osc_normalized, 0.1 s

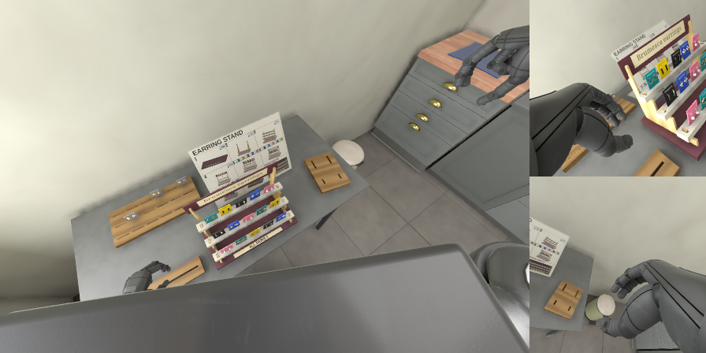R 359 -400 1371, 0 0 -100, 100 0 0, 36, tips 13 15 104, 20 63 105, 5 63 105, -9 34 56, -18 32 50. L 193 250 991, 28 -28 -92, -96 -5 -28, 19, tips 12 -23 104, 20 -55 105, 6 -55 105, -9 -34 56, -18 -33 50. Base. Camera 118 -10 1576, 51 -7 -86, -14 -99 0

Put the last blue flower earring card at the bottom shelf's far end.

done
